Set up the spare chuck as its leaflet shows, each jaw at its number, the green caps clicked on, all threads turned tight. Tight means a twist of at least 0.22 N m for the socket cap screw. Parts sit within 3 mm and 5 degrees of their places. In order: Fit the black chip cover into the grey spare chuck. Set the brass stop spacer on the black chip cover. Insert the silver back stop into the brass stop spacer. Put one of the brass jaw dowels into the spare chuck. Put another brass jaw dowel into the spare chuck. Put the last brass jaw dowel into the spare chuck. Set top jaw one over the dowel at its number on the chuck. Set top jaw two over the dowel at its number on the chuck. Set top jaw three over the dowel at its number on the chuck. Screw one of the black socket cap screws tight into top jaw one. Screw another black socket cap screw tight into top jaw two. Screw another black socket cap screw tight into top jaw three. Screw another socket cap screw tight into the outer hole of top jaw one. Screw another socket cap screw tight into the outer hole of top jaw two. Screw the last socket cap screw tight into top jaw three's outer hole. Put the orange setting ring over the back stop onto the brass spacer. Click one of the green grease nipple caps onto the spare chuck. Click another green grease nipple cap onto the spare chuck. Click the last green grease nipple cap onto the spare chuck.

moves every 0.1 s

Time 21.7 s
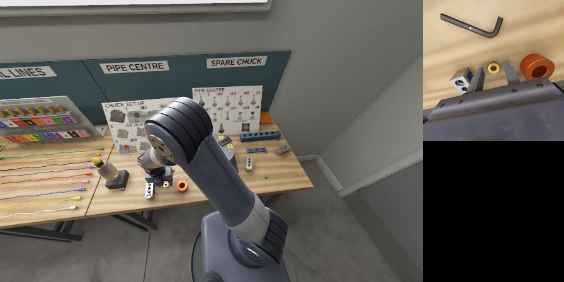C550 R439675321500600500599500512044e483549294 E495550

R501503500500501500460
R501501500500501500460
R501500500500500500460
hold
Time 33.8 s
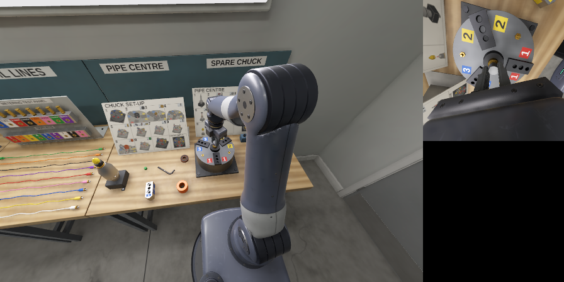C550 R501645364500600500559500420021e522535299 E495550

R501508500
R501504500
hold
hold
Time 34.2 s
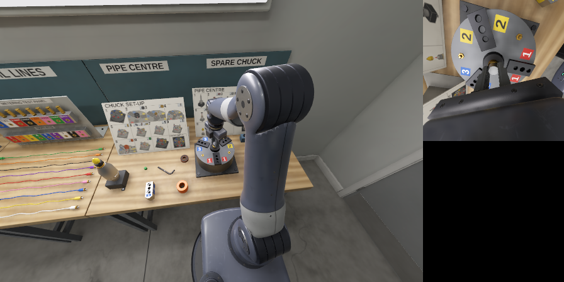C550 R501647364500600500559500420021e521536300 E495550

R501501500500500499511
hold
hold
hold
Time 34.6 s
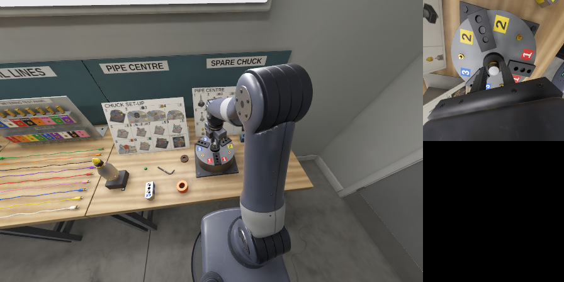C550 R502647364501600500559499420032e521536300 E495550

R501494499
R501486499
R508482501500501501494
R520484504500502501500
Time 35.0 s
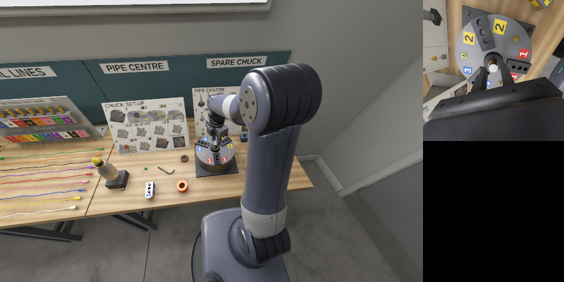C550 R504642365500600500559500419026e522535298 E495550

R535492507500504500500
R548501510500505500500
R555510512500505500500
R556517512500505500500
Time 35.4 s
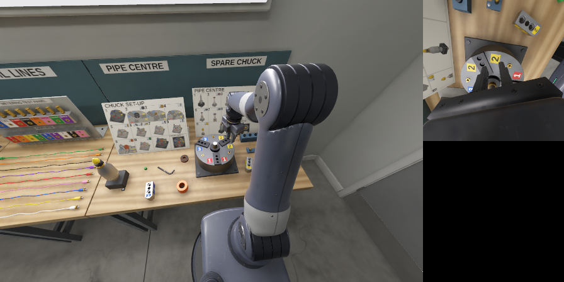C550 R524643369499600500553500415026e529535299 E495550

R555522511500506499500
R553526510501506499500
R549530510501506499500
R546533509500505500500
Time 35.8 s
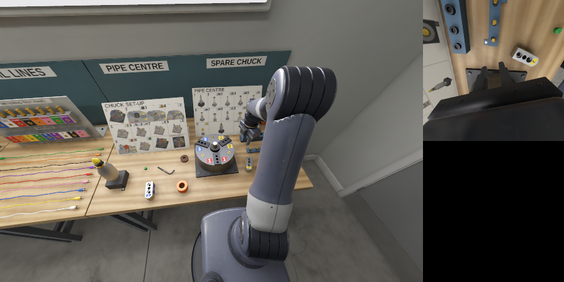C550 R546655374500600500545500411026e537540309 E495550

R537531507500504500500
R525525504500503499500
R513516502501502499500
R505506500
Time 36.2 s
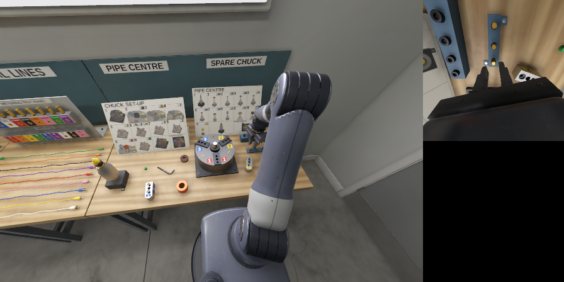C550 R556665376500600500542500409026e543546317 E495550

hold
R500499499
hold
R500505499
R499514499
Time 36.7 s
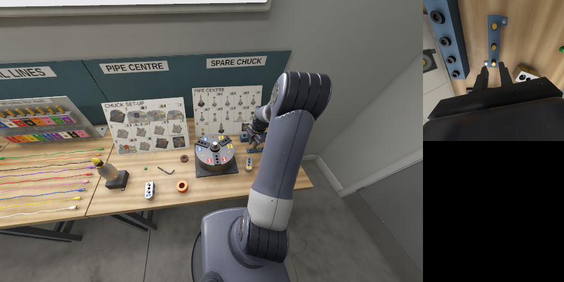C550 R556666375500600500542500409026e544546317 E495550

R499519499
R500517499
R500511499500500500500
R500505499
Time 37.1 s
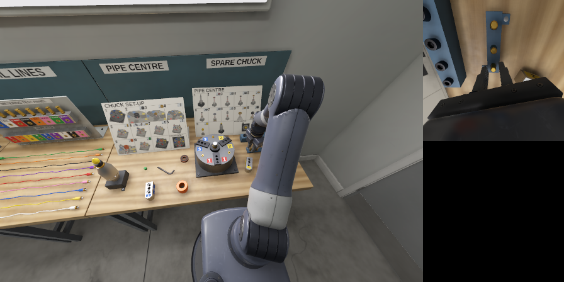C550 R556673375500600500542500409026e544550321 E495550

R500502500500500500474
hold
R500500499
hold
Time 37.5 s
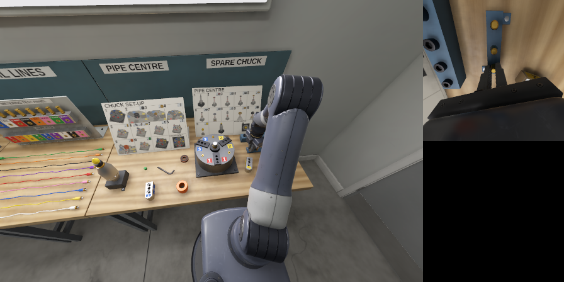C550 R556673375500600500542500409011e544550322 E495550

hold
hold
R500496499
R500488498
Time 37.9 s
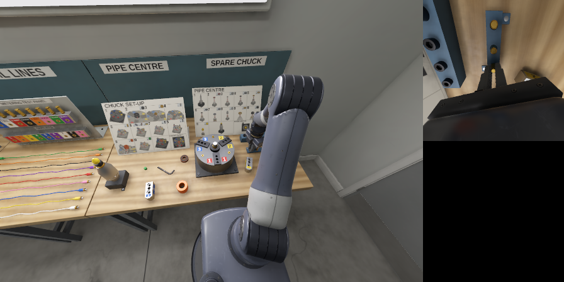C550 R556672375500600500542500409011e544550321 E495550

R495479494
R486471486
R475466478
R467465471
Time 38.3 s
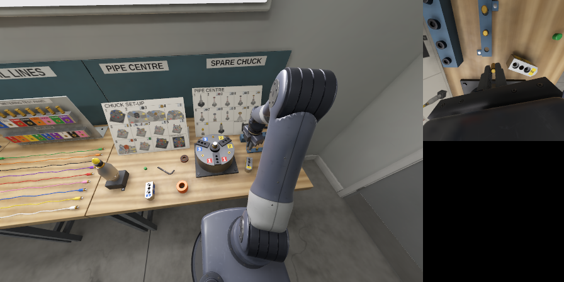C550 R548660368500600500542500409011e540542311 E495550

R460466469
R456469469
R453474470
R450479470
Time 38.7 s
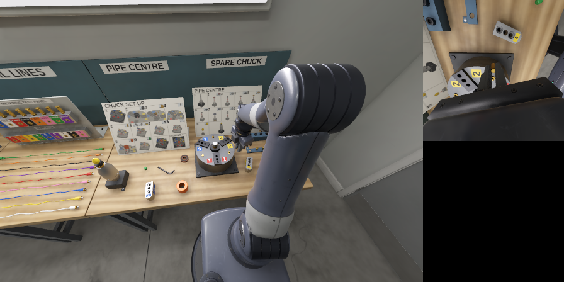C550 R528647356501600501542500409011e532533294 E495550

R447485472
R446492475
R454500482
R465506488
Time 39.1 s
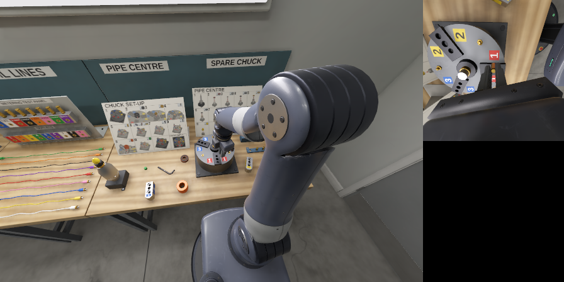C550 R507645346501600500542500409011e526530285 E495550

R479507494
R492504498
hold
hold
hold
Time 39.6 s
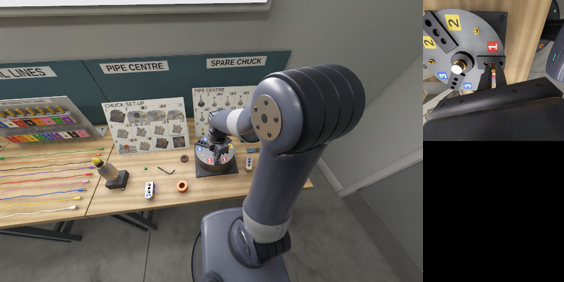C550 R504646345500600500541500409011e525531286 E495550

R501501500
R501502499
R500503499
R500503500
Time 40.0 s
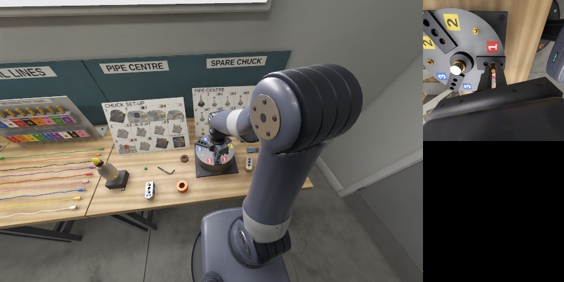C550 R504647345500600500541500409011e524531286 E495550

R501503500
R501504500
hold
R500502499
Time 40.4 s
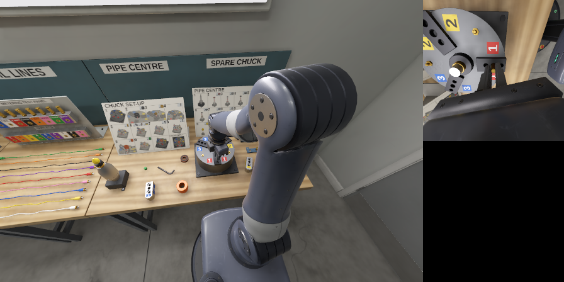C550 R504649345500600500541500409011e524531287 E495550

hold
hold
R500501499
R500503499
R500504500
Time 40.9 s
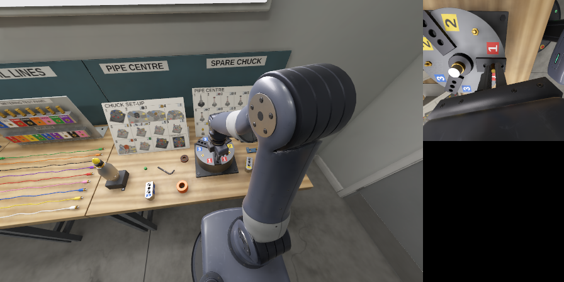C550 R504649345500600500542500409011e524531288 E495550

R500503500
hold
hold
R500500499500500500511
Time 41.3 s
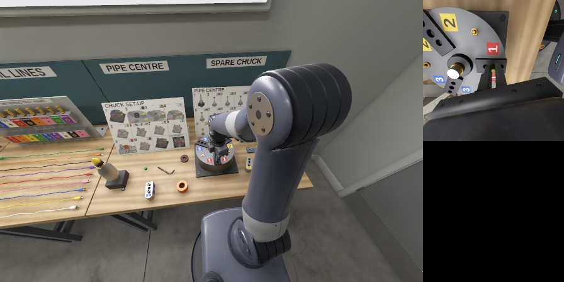C550 R504650345500600500542500409011e524532289 E495550

hold
hold
hold
R501498500
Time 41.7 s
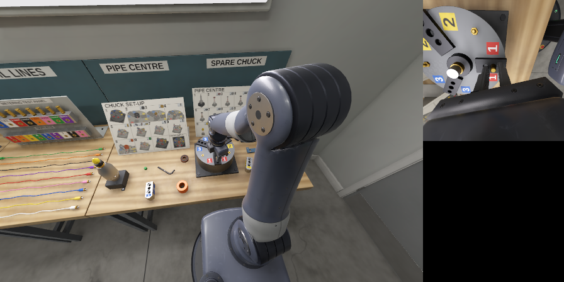C550 R504650345500600500542500409022e524532289 E495550

R501491500
R503484501500500500504
R514486507
R528492514
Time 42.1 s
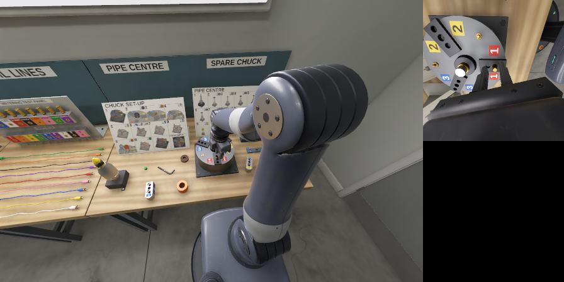C550 R508645347500600500542500409026e525531286 E495550

R543500521
R553507527
R558513529
R558516529
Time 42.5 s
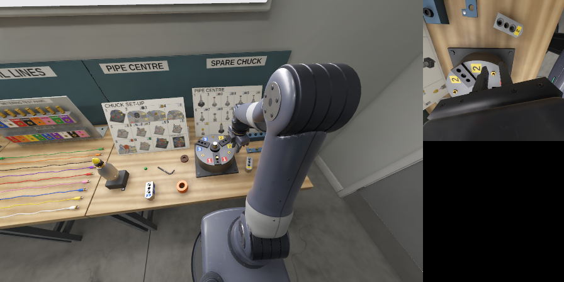C550 R530649359500600500541500409026e531533294 E495550

R556519528
R555523528
R554526527
R552529526
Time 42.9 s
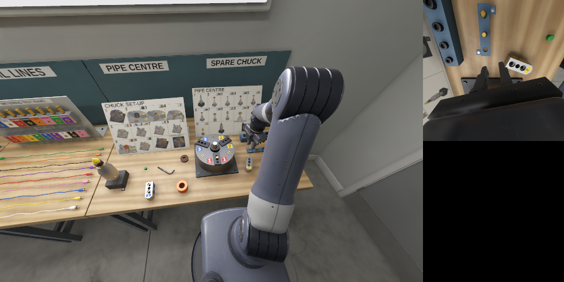C550 R554659370500600499541499409026e540540309 E495550

R544530522
R533529516
R519526509
R506520503
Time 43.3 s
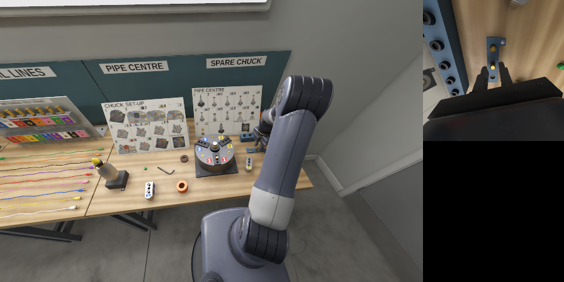C550 R566671376500600499542499409026e549550320 E495550

R500511500501500500500
R499505499501500500474
hold
R500500500500500500500
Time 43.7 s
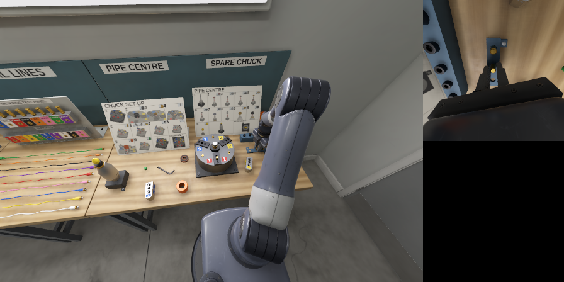C550 R566673376500600500542500409012e550551322 E495550

hold
hold
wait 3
R499492499
R496484498
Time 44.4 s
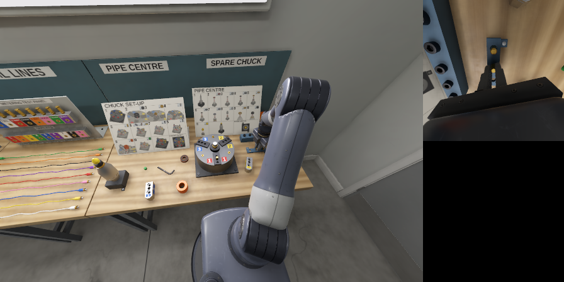C550 R566672376500600500541500409011e549551321 E495550

R485476497
R473471496
R460465495
R451463494
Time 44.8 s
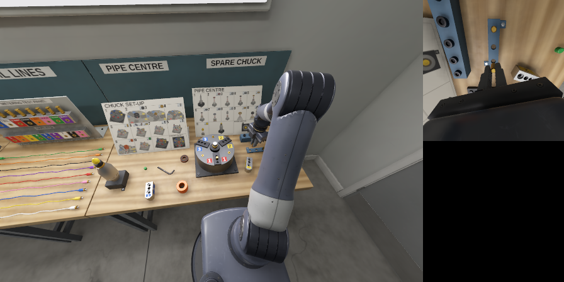C550 R554660375500600500541500409011e542544314 E495550

R447466495
R444469497
R443474499
R445480500
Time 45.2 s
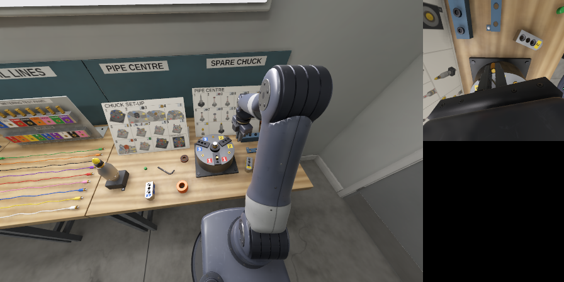C550 R531647374501600500542500409011e532538306 E495550

R456492501
R470502503
R487505502
R496502501
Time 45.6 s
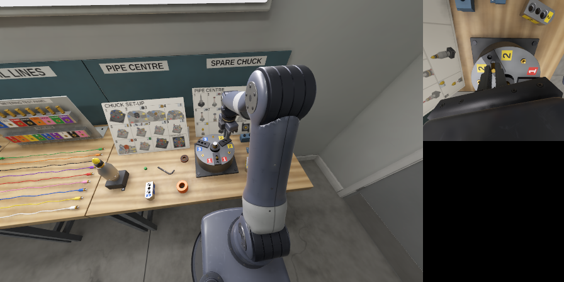C550 R517646375500600500542500409011e526539306 E495550

hold
R501500499
hold
R501502500
R501504500
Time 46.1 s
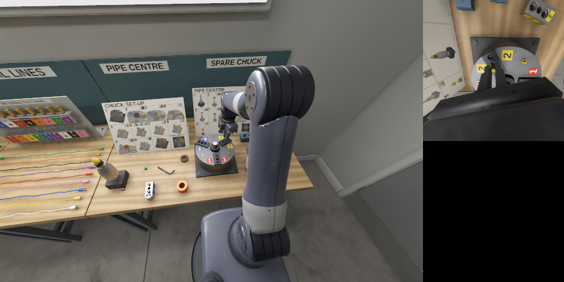C550 R517647375500600500541500409011e526539307 E495550

R501504500
R501503499
R501504499
R501504499
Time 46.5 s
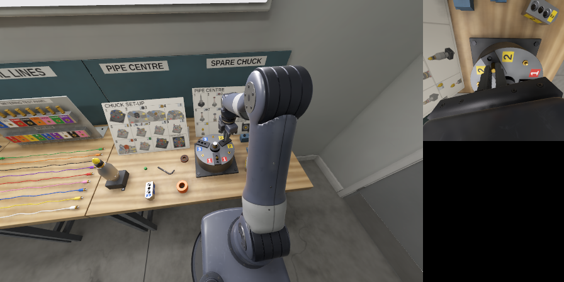C550 R517649375500600500541500409011e526539308 E495550

R500503500
R500501500
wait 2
R500501500
R500502500
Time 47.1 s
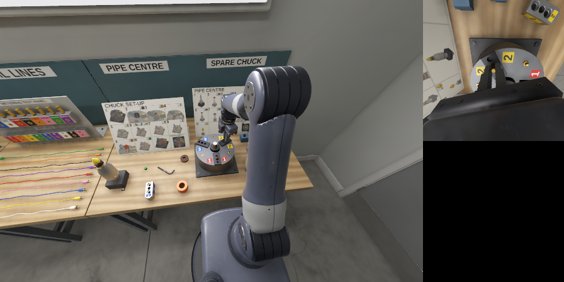C550 R517649375500600500541500409011e526540308 E495550

R500503500
R500503500
hold
hold
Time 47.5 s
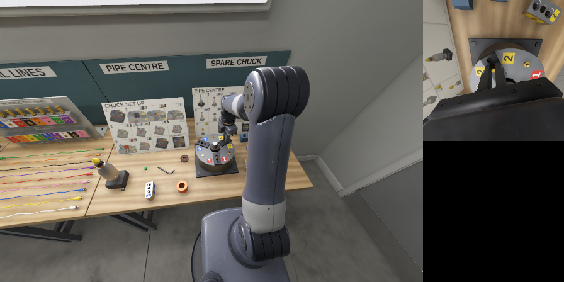C550 R517650375500600500541500409011e526540309 E495550

R500500500500500500511
hold
hold
R501500499
